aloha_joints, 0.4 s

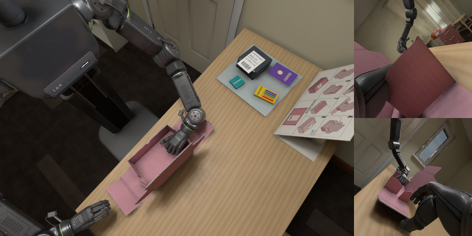R joints 11 57 -30 79 135 -63 -102, 432 -283 872, 14 50 -85, 22 82 52, 47, tips 13 5 105, 18 65 106, 3 64 105, -10 66 102, -23 65 92. L joints 27 27 -46 65 108 -60 -100, 461 70 784, 6 -43 -90, 5 90 -43, 0, tips 56 -75 72, 19 -50 97, 4 -47 97, -10 -48 99, -25 -44 85. Torso joints 794. Base. Camera 656 -3 1669, -30 21 -93, 73 67 -8
[0.473, 0.466, -0.800, 1.140, 1.880, -1.047, -1.750, 0.00, 0.056, -0.075, 0.072, 0.019, -0.050, 0.097, 0.004, -0.047, 0.097, -0.010, -0.048, 0.099, -0.025, -0.044, 0.085, 0.200, 0.997, -0.527, 1.380, 2.352, -1.105, -1.781, 0.58, 0.013, 0.005, 0.105, 0.018, 0.065, 0.106, 0.003, 0.064, 0.105, -0.010, 0.066, 0.102, -0.023, 0.065, 0.092, 0.794, 0.000, 0.000, 0.000]

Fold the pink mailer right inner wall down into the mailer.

[0.481, 0.436, -0.799, 1.072, 1.892, -1.067, -1.790, 0.00, 0.056, -0.075, 0.072, 0.019, -0.050, 0.098, 0.004, -0.052, 0.104, -0.010, -0.047, 0.098, -0.026, -0.044, 0.085, 0.248, 0.861, -0.616, 1.272, 2.290, -1.062, -1.842, 0.37, 0.013, 0.016, 0.104, 0.018, 0.060, 0.105, 0.003, 0.061, 0.105, -0.010, 0.064, 0.102, -0.023, 0.065, 0.092, 0.792, 0.000, 0.000, 0.000]
